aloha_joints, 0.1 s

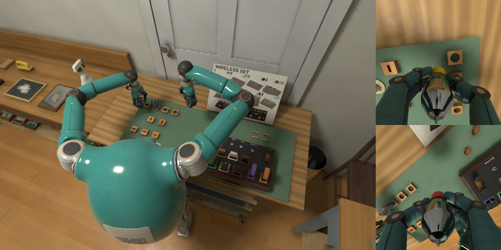R joints 91 64 -61 107 -81 98 26, 444 -188 233, -1 1 -100, -79 -61 0, 23, tips 0 -22 145, 12 18 147, -12 18 146. L joints 93 44 -80 78 -88 81 26, 544 127 104, 0 -1 -100, 89 -45 0, 23, tips 0 21 145, 12 -18 146, -12 -20 147. Torso joints 473. Base. Camera -306 -305 1118, 56 11 -82, 7 -99 -8
[1.618, 0.769, -1.397, 1.359, -1.530, 1.413, 0.458, 0.18, 0.000, 0.021, 0.145, 0.012, -0.018, 0.146, -0.012, -0.020, 0.147, 1.594, 1.123, -1.071, 1.861, -1.413, 1.705, 0.452, 0.18, 0.000, -0.022, 0.145, 0.012, 0.018, 0.147, -0.012, 0.018, 0.146, 0.473, 0.000, 0.000, 0.000]

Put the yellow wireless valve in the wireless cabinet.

[1.608, 0.826, -1.395, 1.503, -1.535, 1.410, 0.544, 0.07, 0.000, 0.008, 0.140, 0.012, -0.009, 0.143, -0.012, -0.009, 0.143, 1.595, 1.124, -1.070, 1.862, -1.413, 1.706, 0.452, 0.06, 0.000, -0.010, 0.141, 0.012, 0.008, 0.144, -0.012, 0.009, 0.143, 0.473, 0.000, 0.000, 0.000]
